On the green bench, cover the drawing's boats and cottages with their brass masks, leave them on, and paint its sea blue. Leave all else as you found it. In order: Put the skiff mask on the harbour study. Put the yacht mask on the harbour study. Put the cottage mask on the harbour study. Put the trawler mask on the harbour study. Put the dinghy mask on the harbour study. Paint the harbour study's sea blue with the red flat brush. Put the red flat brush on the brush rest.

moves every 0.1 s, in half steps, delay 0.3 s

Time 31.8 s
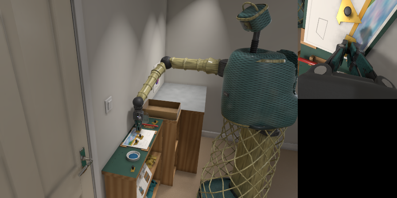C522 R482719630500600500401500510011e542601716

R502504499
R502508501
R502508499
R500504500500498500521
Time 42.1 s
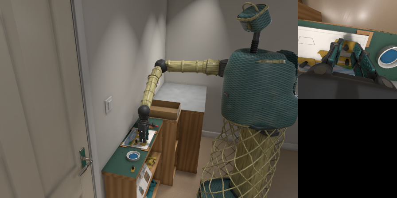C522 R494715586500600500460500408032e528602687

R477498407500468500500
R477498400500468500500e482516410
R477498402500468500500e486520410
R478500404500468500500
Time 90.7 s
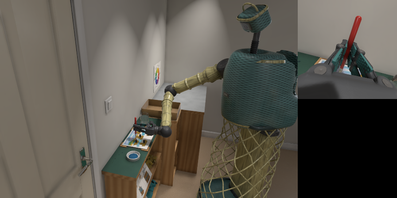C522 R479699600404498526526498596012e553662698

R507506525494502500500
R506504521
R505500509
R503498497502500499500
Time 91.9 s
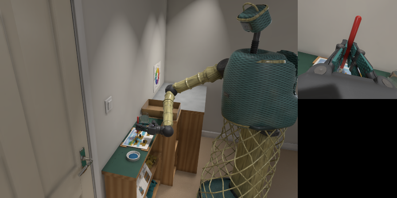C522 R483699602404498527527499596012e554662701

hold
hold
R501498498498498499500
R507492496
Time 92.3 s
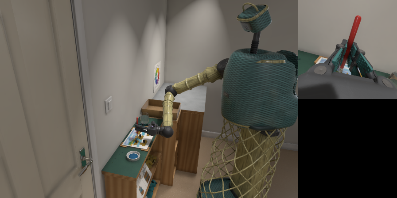C522 R482699600404498527527497596012e553663698

R525490495498500499500
R546496495499500498500
R565500493
R572500491
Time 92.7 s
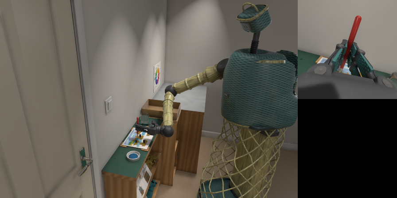C522 R483698599404499526526498596012e553663699

R562498492
R546500495
R526508496
R512512499
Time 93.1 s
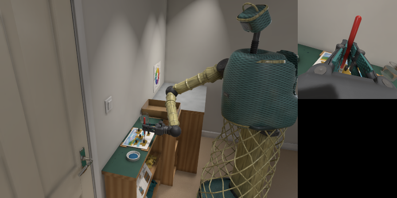C522 R499697598403500526526497597012e555665699

R507510510498502501500
R508506521
R509506531499500498500e517498528
R510506535
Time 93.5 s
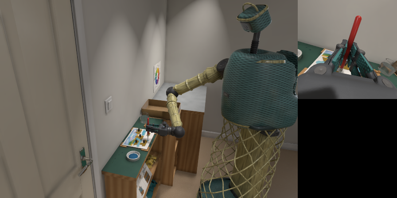C522 R503699598404499527527498596012e556667699

R509506537
R510504535
R509504537
R509504537
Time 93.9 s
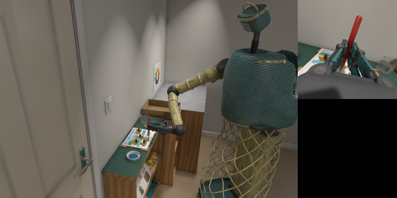C522 R505699604404500526526501596012e559666704

R511504536
R510504535
R508504535
R508504535
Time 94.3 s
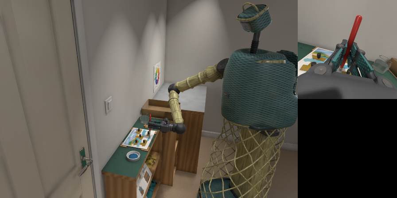C522 R506699611404500526526500596012e561664711

R511504536498502501500
R510502535496502499500
R505500524
R501498512
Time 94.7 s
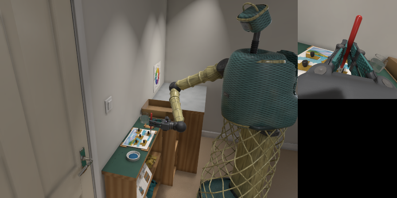C522 R509699619404499526526502596012e565660718

R498494501506500498500
R495490497510500499500
R495492510508500498500e505494509
R494498523
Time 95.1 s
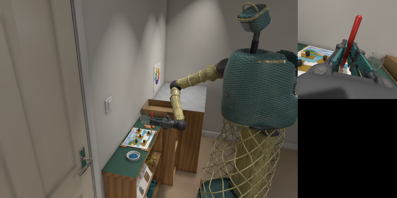C522 R510699623404500527527502596012e566659721

R499506519
R504512507
R506510507499500502500
R506504515496500501500
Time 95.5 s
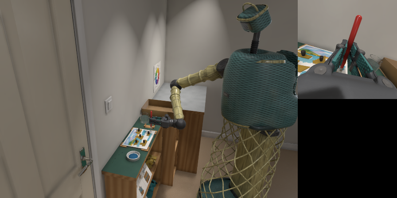C522 R508698626404500527527497596012e567657723

R507504525494500502500
R509502529494500502500
R506500521
R501498510
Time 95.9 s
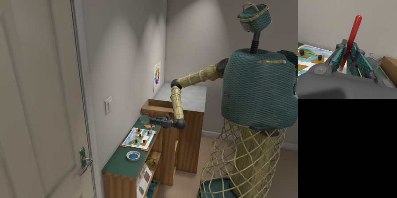C522 R510699628404499526526501596012e569657725

R487494506
R476492505
R484500503
R499508498
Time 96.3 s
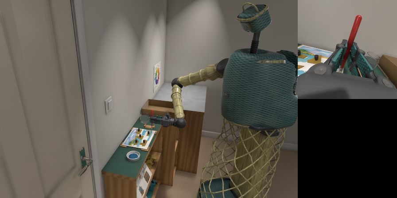C522 R509698632404499526526502596012e570654729

R499508484506500498500
R494502473509500495500
R495500475505500496500
R496498487
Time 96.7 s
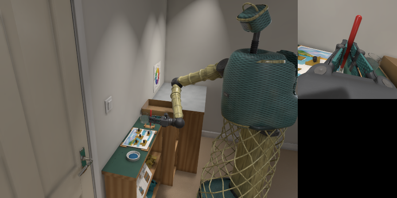C522 R507699631404499527527500596012e569654727

R489494505
R480494516
R486500510
R501508502
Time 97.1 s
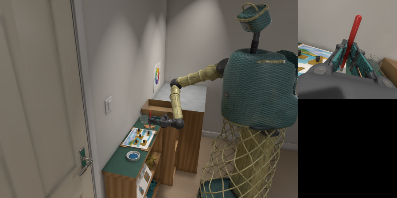C522 R506699628404500527527497596012e568655725

R509508508494500502500
R509504516490500503500e517502516
R506502515494500500500
R503502510
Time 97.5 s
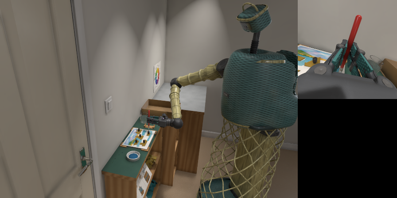C522 R504699631404499527527500596012e568654727

hold
hold
R501490498504500499500
R501474496506500498500
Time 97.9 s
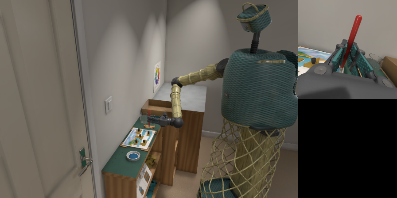C522 R505699633404500526526503596012e570654729

R499452496
R498438501
R498442513
R493454533
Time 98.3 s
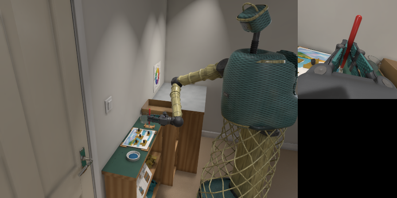C522 R505695632404500526526500596012e570652729

R488466558e531460547
R483472578e543448560
R482474589e550440564
R480474596e554436563
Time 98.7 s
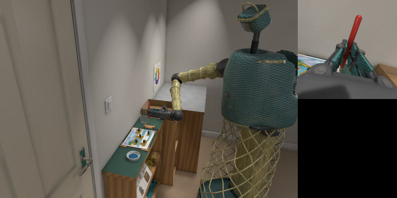C522 R504684638404500527527500596012e570645734

R479478598e557436560
R480484596e555440551
R482492587e550450542
R485504575
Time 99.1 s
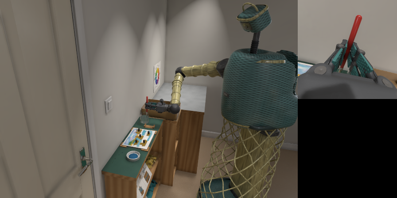C522 R498678660404500527527500596012e584629751

R491520553
R495536531
R496556514
R499568502
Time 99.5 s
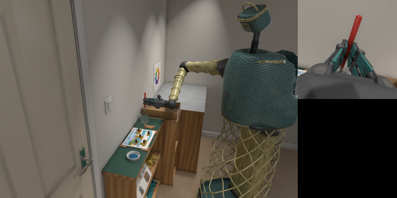C522 R495679677403500526526500597012e593621758

R501556498
R501534498
R502502499
R501476498
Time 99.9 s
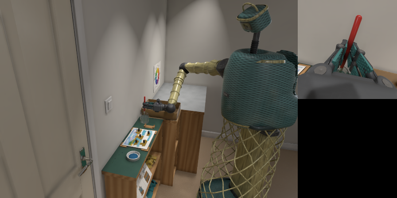C522 R494691678404499526526500596012e591624757

R501448498
R499430498
R500434492
R499450482e505494503
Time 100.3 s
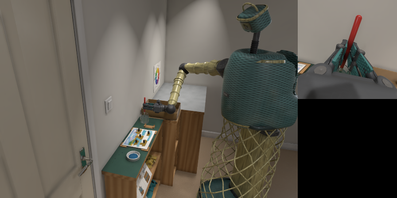C522 R494690678404500526526500596012e590625756

R494472460
R492492438
R488502416
R488506401
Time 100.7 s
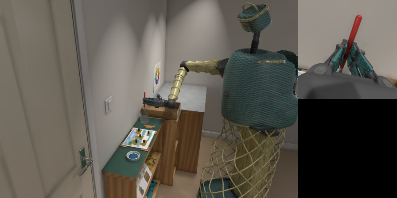C522 R494677674404500526526500596012e591621758

R488508395e433562436
R488510395e436562431
R488512395e437558427
R486512396e439554422
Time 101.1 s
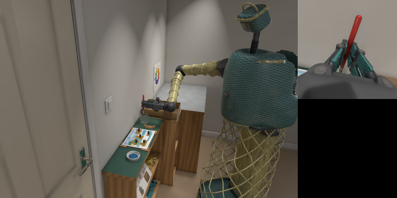C522 R492678657404500527527500596012e581629750

R485514394e443552419
R488512395e446548416
R488512395e449546413
R488512395e453544412
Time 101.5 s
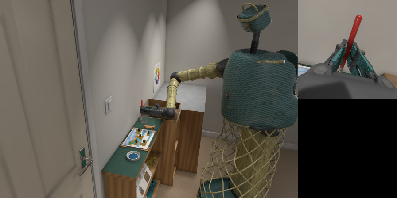C522 R489680634404500527527500596012e568642734

R488512395e456540409
R488512395e460536408
R488512395e464534406
R488512395e468532405
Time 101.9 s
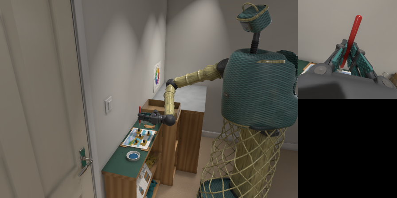C522 R486684608404500527527500596012e554655709

R486510398e472528404
R486510398e475524403
R488512395e479522402
R488514397e484520403
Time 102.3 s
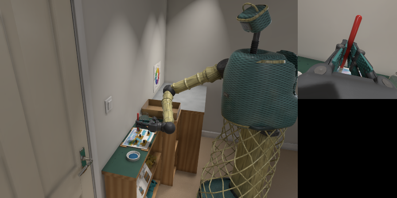C522 R483686588404499527527500596012e549660693

R491514405e487518408
R491514415e493514419
R493524440e501516439
R496534464
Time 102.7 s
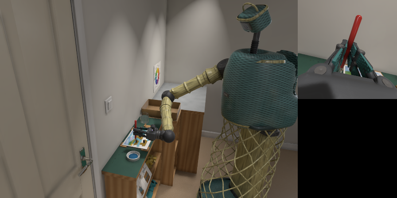C522 R480689565404499527527500596012e544665671

R499538484
R501530496
R500516500
hold
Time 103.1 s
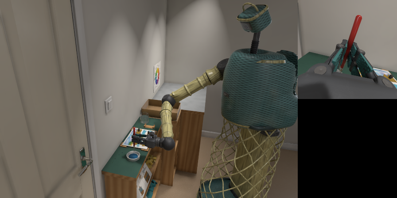C522 R479695553404499527527500596012e544669656

hold
R501508502
R499514498
R497510484
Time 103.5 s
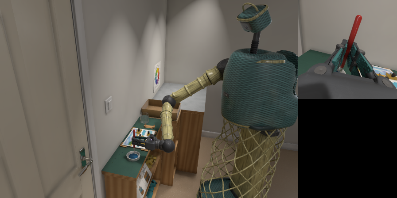C522 R479698553404500527527500596012e545671655

R493508469
R490508459
R489508464
R499508490
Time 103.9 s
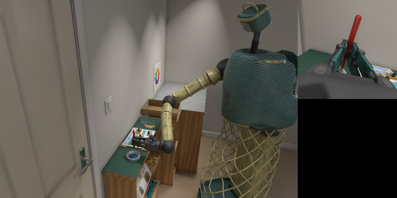C522 R479699552404499527527499596012e545671654

R508506521
R511506536
R509506537
R503506510
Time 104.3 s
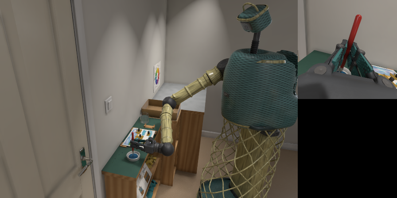C522 R478699547404499527527501596012e544671648

R494506479
R491506463
R492506465
R499506490
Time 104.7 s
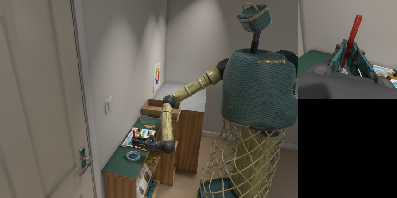C522 R478699550404499527527500596012e544671652

R506506521
R511506538e508508539
R511504538
R507496525
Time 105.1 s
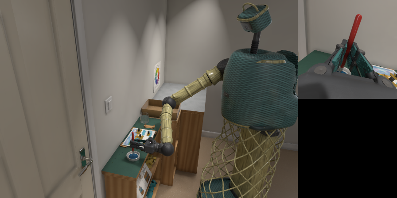C522 R478699548404499526526501596012e544671650

R503486510
R500486500
hold
hold
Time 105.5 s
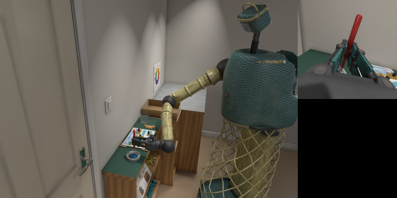C522 R479698553403500526526500597012e545671655

hold
R501488498504500499500
R501474498506500498500
R505462509
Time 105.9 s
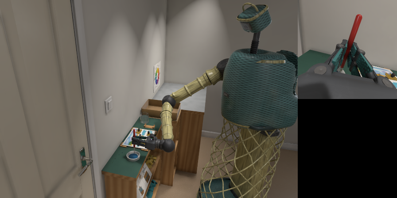C522 R479697553404500527527500596012e544670656

R508460527
R513468552
R522482573
R526492586
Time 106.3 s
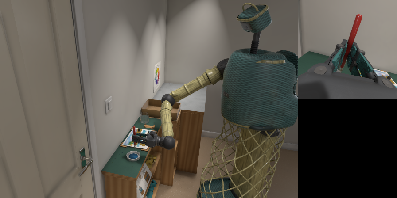C522 R480690556404500526526498596012e543667659

R527494592e520492590
R528496594e525492591
R526498588e524488582
R520506569e521492563
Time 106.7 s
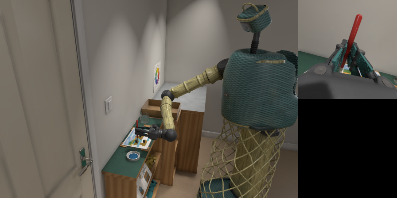C522 R485687574403500526526498597012e545664677

R514516548
R507534525
R503548512
R501546504
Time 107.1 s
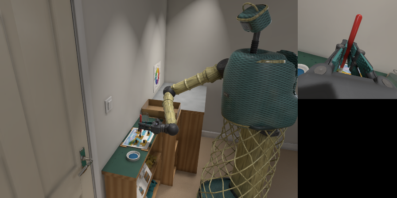C522 R490689589403500526526498596012e549662692

R500534500
R504522499
R508516500
R507508510
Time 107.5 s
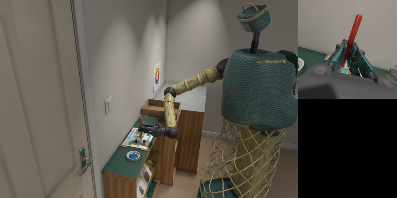C522 R490698591404500527527498596012e551665692

R509506522498500499500
R510506533
R511506536
R511506536
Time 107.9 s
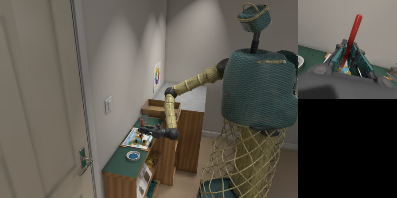C522 R491699593404499526526500596012e552666694

R511504538
R511504538
R509504539e518496532
R511504536
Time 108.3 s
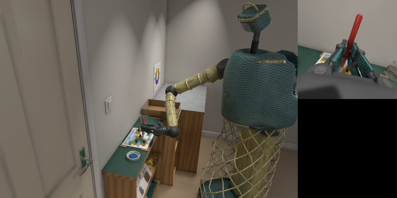C522 R494699600404500526526500596013e555664701

R511504536
R511504536
R511502538
R511502536
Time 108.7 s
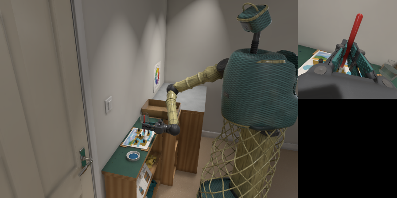C522 R495699607404500526526500596012e557663706

R509502537
R511502536
R511502536
R511502536
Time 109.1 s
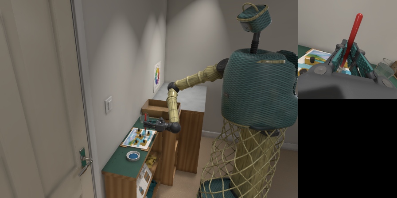C522 R498700616404500526526500596012e561659715

R510502535
R510502535
R511502536
R511502538498502501500
